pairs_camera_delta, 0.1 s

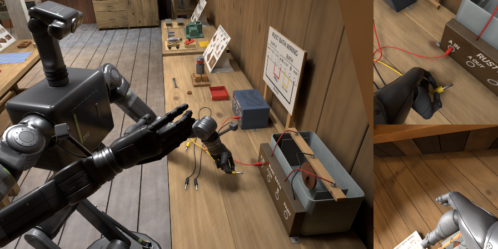R -48 -21 616, 49 -56 67, 75 -12 -65, 96, tips 15 -12 123, 21 106 124, 4 106 125, -13 107 122, -28 104 102. L 175 199 1114, 27 95 -16, -39 -5 -92, 2, tips 18 -34 107, 20 -56 109, 6 -45 62, -10 -43 56, -22 -42 51. Base. Camera 840, -3 -84 -55

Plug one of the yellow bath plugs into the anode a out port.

R: position x=+0 y=+0 z=+0 | L: position x=+17 y=+12 z=-19 rotation rx=-1.1 ry=-9.6 rz=-2.6 grip=-2 thumb thumb_x=+1 thumb_y=-10 thumb_z=-5 index index_x=+1 index_y=+10 index_z=-6 middle middle_x=+0 middle_y=+0 middle_z=-1 ring ring_x=-1 ring_y=+0 ring_z=+0 little little_x=+1 little_y=+0 little_z=+0 | base forward=+0 left=+0 turn_left=+0.0
